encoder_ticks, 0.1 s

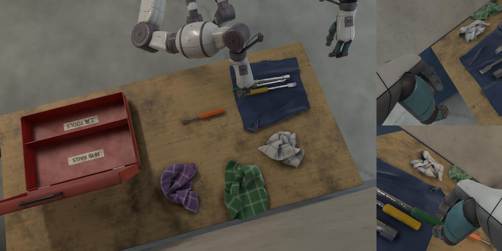R joints 99 31 -50 103 37 -98 53, 840 -111 883, 0 -1 -100, 99 -10 0, 10, tips 21 42 152, 28 72 154, 6 73 154. L joints 85 47 -25 109 50 -90 25, 804 309 934, 8 -1 -100, -99 14 -8, 36, tips 21 -30 153, 30 -86 155, 6 -86 154. Torso joints 281. Base. Camera 1279 -448 2020, -29 5 -96, 30 95 -4
3172,2406,1475,3214,2470,933,2656,10,21,42,152,28,72,154,6,73,154,3015,2581,1765,3285,2616,1026,2328,36,21,-30,153,30,-86,155,6,-86,154,281,0,0,2048

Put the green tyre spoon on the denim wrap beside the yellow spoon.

3173,2370,1459,3218,2446,908,2688,0,25,71,141,29,53,147,7,65,150,3014,2581,1766,3285,2616,1027,2328,36,21,-29,153,30,-87,154,6,-87,154,282,0,0,2048
